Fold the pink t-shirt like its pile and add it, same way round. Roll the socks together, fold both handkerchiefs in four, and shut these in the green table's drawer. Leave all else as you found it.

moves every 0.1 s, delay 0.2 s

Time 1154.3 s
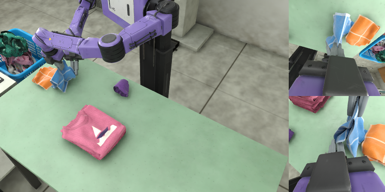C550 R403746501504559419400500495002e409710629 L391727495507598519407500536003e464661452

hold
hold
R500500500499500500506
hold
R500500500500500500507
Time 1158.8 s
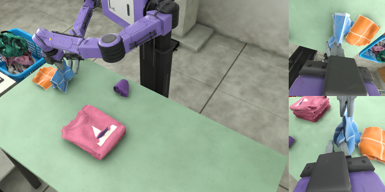C550 R400743501496543410400500504024e415710633 L391727495507598519407500536003e464661452

R497487499
R497488500
R498489500
hold
hold
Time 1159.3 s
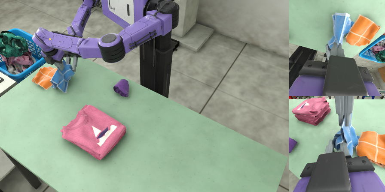C550 R399737501496543410400500504024e413709633 L391727495507598519407500536003e464661452

R500499500
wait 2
R500500500500500500496
hold
R499500500
hold
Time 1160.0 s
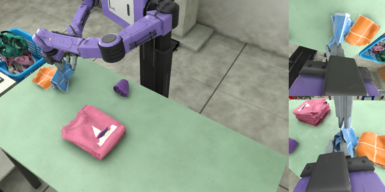C550 R399737501496543410400500504020e413709634 L391727495507598519407500536003e464661452

R499500500500500500496
hold
R499500501500500500496
R499500501
R498500501500500500497
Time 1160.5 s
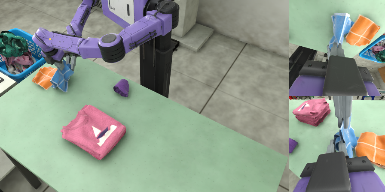C550 R399737501496543410400500504012e413709634 L391727495507598519407500536003e464661452

hold
R498500501
hold
R499500500500500500497
R499500500
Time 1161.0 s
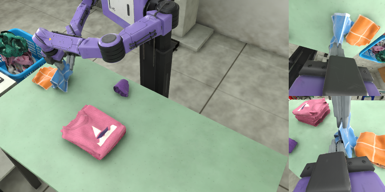C550 R398737502496543410400500504007e412708634 L391727495507598519407500536003e464661452

hold
hold
hold
hold
hold
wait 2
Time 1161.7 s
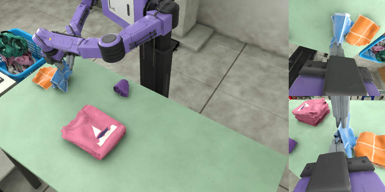C550 R398737502496543410400500504006e412708634 L391727495507598519407500536003e464661452

hold
hold
hold
hold
hold
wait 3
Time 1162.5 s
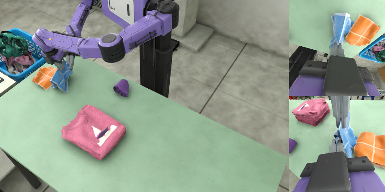C550 R398737502496543410400500504006e412708634 L391727495507598519407500536003e464661452

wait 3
R500501500501500500500
R501502500501499500500
R502503500502499500500
R503504500502499500500
R503504500502499500500
R502503500502499500500
R501502500
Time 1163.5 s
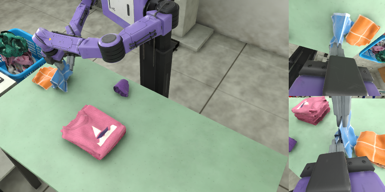C550 R398738502497546411400500503006e411708633 L391727495507598519407500536003e464661452

hold
hold
hold
hold
hold
hold
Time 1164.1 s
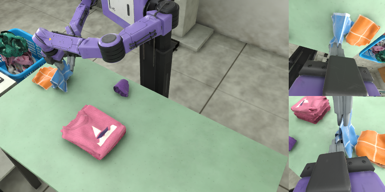C550 R399739502498547412400500502006e411708633 L391727495507598519407500536003e464661452

hold
hold
hold
hold
hold
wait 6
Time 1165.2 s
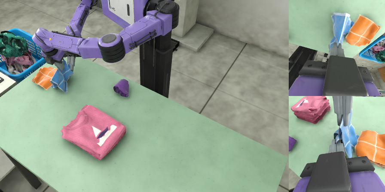C550 R399739502498547412400500502006e411708633 L391727495507598519407500536003e464661452

hold
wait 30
R501501500501499500500
R502502500
R502504500502499500500
R503504500502499500500
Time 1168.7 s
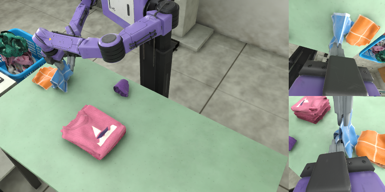C550 R399739502499547412400500502006e410708633 L391727495507598519407500536003e464661452

R503504500502499500500
R502503500502499500500
R501502500
R501501500
hold
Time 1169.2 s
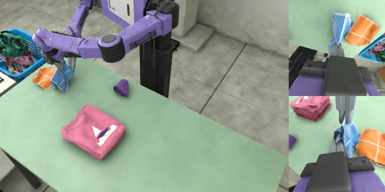C550 R400741502500550413400500500006e410709632 L391727495507598519407500536003e464661452

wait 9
R501501500
R501502500501499500500
R502504500502499500500
R502504499502499500500
R502504499502499500500
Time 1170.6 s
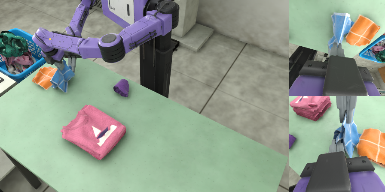C550 R400741501500550414400500500006e410709632 L391727495507598519407500536003e464661452

R502503500502499500500
hold
hold
R501501500
hold
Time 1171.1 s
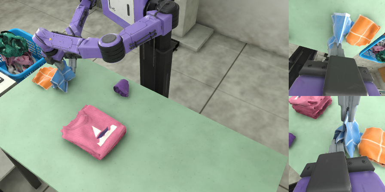C550 R401743501501553415400500499006e410709631 L391727495507598519407500536003e464661452

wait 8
R501501500501500500500
R502502500
R502503500502499500500
R503504500502498500500
R502504500502498500500
R502504500502499500500
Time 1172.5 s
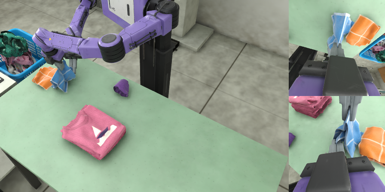C550 R401743501502554416400500498006e409709631 L391727495507598519407500536003e464661452

L500499500
hold
R501501500
hold
hold
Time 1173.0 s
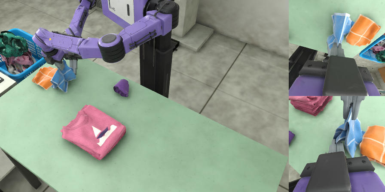C550 R402745501503556417400500497006e409710630 L392727495507598519407500536003e464661452

hold
R502501500
R502502500501499501500
R503504500502499501500
R503505500503499500500
R504505500503499500500
R503504500
R503503500501499500500
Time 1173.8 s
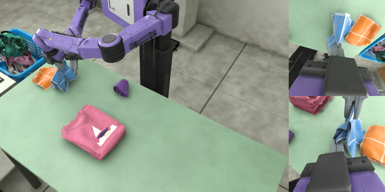C550 R402746501503557418400500496006e409710629 L392727495508598519407500536003e464661452

hold
hold
hold
L499498499500500501509
hold
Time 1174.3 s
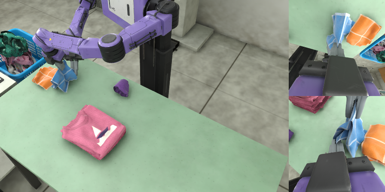C550 R403746501503558419400500496006e409710629 L392728495508598519407500536003e464661452

L499498499500500500509
hold
hold
hold
hold
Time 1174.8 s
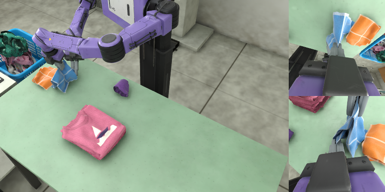C550 R403747501504558419400500496006e409711629 L391727495508598519407500536004e464661452

hold
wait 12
R501500500
R503500500
R504501500
R506501499
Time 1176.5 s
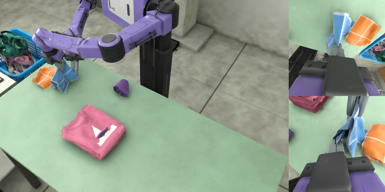C550 R403747501504558419400500496006e409711629 L391727495508598519407500536004e464661452

R506501499
R507501499
R507501499
R507501499
R507501499
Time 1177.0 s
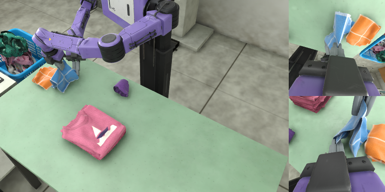C550 R406747500504558419400500496006e411712629 L391727495508598520407500536004e464661452

R507501500
R506501500
R504501500
R502500499
hold
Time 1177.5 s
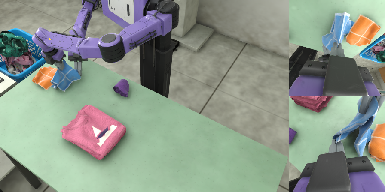C550 R408747500504558419400500495006e413713628 L391727495508598519407500536003e464661452

hold
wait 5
L500500500500500500490
hold
hold
hold
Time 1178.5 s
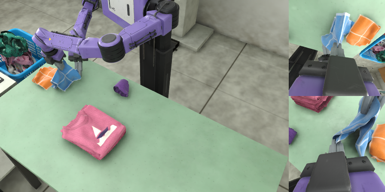C550 R408747500504558419400500495006e413713628 L391727495508598519407500536003e464661452

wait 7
R501500500500500500510
R501500500500500500503
R501500500500499500510
R500500500
hold
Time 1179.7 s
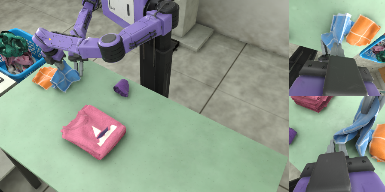C550 R409747500504558419400500495007e413713628 L391727495508598519407500536003e464661452

hold
R500500500500501500503
R500500501
R500499502
R500499505
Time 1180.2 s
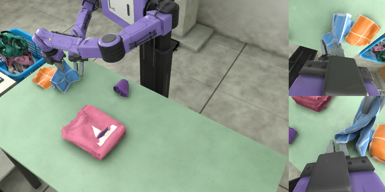C550 R408747500504559419400500495019e413713628 L391727495508598519407500536003e464661452

R501499508
R501499512
R501498516500499500503
R500498517
R499498518500500500508
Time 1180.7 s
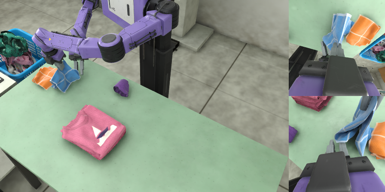C550 R409747503504558419400500495020e412710632 L391727495508598519407500536003e464661452

R498499516
R497499513500500500521
R496499511
R495500510500500500522
R494500510e498490508
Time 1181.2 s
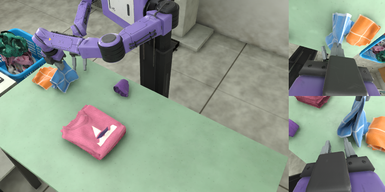C550 R408746510504558419400500495051e410703639 L391727495508598519407500536003e464661452

R494500509500500500522
R494500508
R494500506
hold
R498500502
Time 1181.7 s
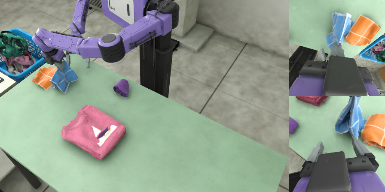C550 R405746515504558419400500495094e408698642 L391727495508598519407500536003e464661452

hold
hold
hold
R500498499500502500484
R500496499500505500469
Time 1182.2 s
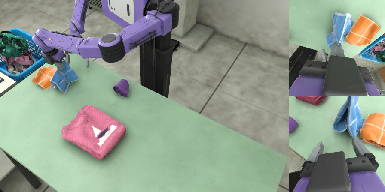C550 R404746515504558419400500495094e408698642 L391727495508598519407500536003e464661452

R500494498500507500500
R500493498500508500484
R499492497500509500500
R499492497500510500485
R498492497500510500500
